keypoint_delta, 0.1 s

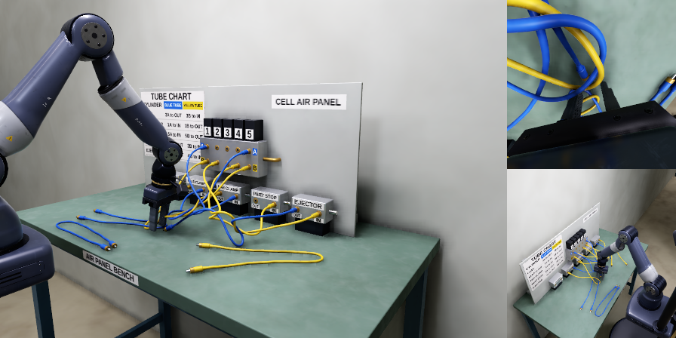R -283 369 1031, -19 98 7, -37 -1 -93, 36. Base. Camera 390, 0 20 98, 100 1 0

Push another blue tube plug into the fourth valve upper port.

R501501500500500496503500504 B500500500
